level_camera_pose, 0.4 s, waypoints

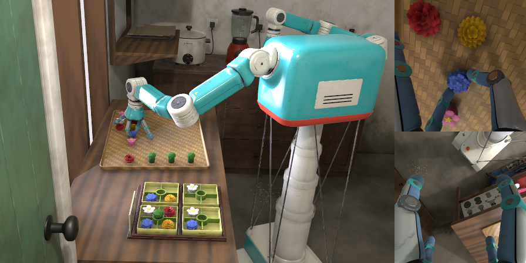R 363 512 1851, 0 100 0, -94 0 -33, 126, tips 0 -73 123, 72 0 123, 0 72 123, -72 0 123. L -235 765 1574, -9 99 6, 45 -2 90, 31, tips 0 22 124, 96 0 109, 0 -22 125, -92 0 112. Base. Camera 792, 2 43 90, 100 -5 0
R591628713500600500406500467126t500500500i500500500m500500500r500500500 L441691644491599506545498590031t500500500i500500500m500500500r500500500 B500500500

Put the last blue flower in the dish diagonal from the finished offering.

L442686643491599506544498590016t500499499i496500503m500504497r499500499
